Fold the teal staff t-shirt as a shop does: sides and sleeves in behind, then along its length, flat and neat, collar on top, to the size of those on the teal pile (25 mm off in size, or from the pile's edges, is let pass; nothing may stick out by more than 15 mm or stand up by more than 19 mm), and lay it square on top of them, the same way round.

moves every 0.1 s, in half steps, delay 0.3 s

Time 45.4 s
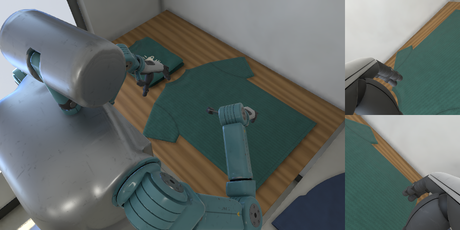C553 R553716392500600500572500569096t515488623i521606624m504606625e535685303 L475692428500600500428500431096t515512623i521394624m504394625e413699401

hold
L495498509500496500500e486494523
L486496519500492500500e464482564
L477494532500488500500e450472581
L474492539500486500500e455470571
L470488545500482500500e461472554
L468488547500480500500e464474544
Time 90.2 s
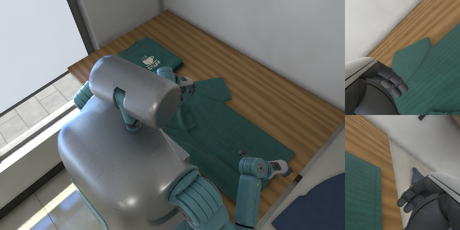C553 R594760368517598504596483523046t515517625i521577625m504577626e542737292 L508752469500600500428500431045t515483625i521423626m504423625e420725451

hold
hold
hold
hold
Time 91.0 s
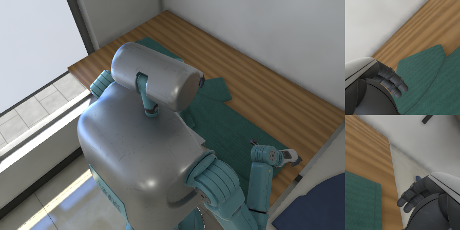C553 R601760375517598504596483523046t515517625i521577625m504577626e550737299 L516752476500600500428500431045t515483625i521423626m504423625e428725459

R503500508500502502500t500502500i500498500m500498500 L513502511500498500500t500498500i500502500m500501500
R508500515500506504500t500504500i500497500 L526506520500496500500t501496500i500503500
R510500521499508506500t501518496i499489498m500494498 L537508529500494500500t501482497i500511498m500505499
R510498525499510506500t500503500i500498500m500498500 L543508534500492500500t500498500i500502500m500501500
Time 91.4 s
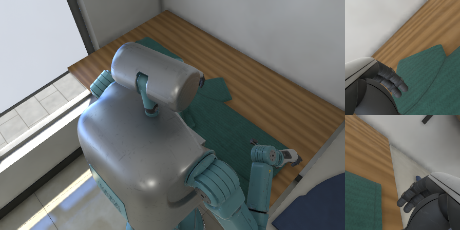C553 R602760376516599504596483522044t515517625i521576625m504576626e550737300 L518752477500600500428500430044t515483625i521424626m504423625e429725459

R511496529499510506500t501514497i500490498m500494499 L548508540500492500500t501486497i500510498m500506499
R513498533499512508500t499493502i500504501m500501501 L552510543500492500500t500507501i500496501m500501501
R515498535499512508500t499494501m500501500 L557512545502490500500t500506501
R515498535499512508500i500506501 L559512547502490500500
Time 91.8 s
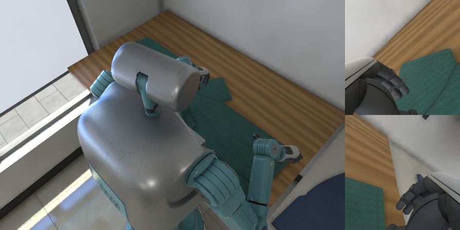C553 R603759381512599502598487516030t516526623i521570625m504573625e552738309 L525754483500600499431500427031t515474624i521430625m504426625e438725459

R513498533499512508500 L557512545502490500500i500498500m500499500
R513498531501512508500 L555510545500490498500
R513498529501512508500 L552510541500492498500
R513498527501510506500 L546508536502492500500
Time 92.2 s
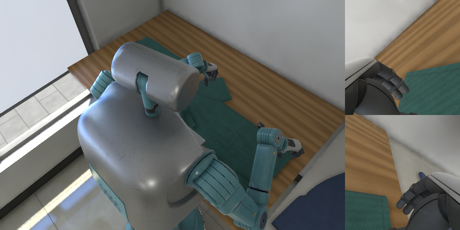C553 R607759388506600500600494506038t515521624i521573625m504574625e554738321 L539757494499600500437499422038t515479625i521427625m504427625e452723459

R510498523499508506500 L539508530502492500500
R508498519498506504500 L533506525
R503498512500504502500 L519504514
hold
